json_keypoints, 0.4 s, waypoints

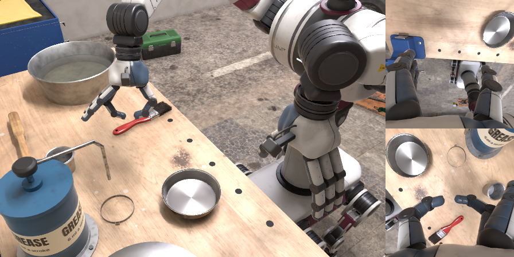R 676 -106 186, 22 27 -94, 90 -42 9, 18, tips 0 -19 129, 23 103 129, 0 17 131, -23 103 129. L 542 294 268, 0 0 -100, 0 -100 0, 126, tips 0 76 145, 23 -74 147, 0 -74 147, -23 -74 147. Camera 909 526 708, -42 -64 -64, -84 55 1
{"right": {"points": [649.3, -138.5, 299.0, 658.7, -98.2, 184.8, 692.7, -114.3, 188.2], "thumb": [0.0, -18.9, 129.2], "index": [23.0, 103.0, 128.7], "middle": [0.0, 16.6, 130.9], "ring": [-23.0, 103.0, 128.7]}, "left": {"points": [542.0, 293.5, 387.9, 542.2, 220.5, 267.9, 542.0, 366.6, 267.9], "thumb": [0.0, 75.7, 144.9], "index": [23.0, -74.1, 146.5], "middle": [0.0, -74.1, 146.5], "ring": [-23.0, -74.1, 146.5]}}

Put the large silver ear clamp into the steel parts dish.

{"right": {"points": [661.1, -116.0, 253.5, 695.2, -80.1, 142.6, 718.7, -109.4, 146.7], "thumb": [0.0, -18.3, 128.3], "index": [23.0, 103.2, 129.2], "middle": [0.0, 17.0, 131.1], "ring": [-23.0, 103.2, 129.2]}, "left": {"points": [542.2, 293.8, 387.6, 542.3, 220.7, 267.6, 542.2, 366.8, 267.6]}}
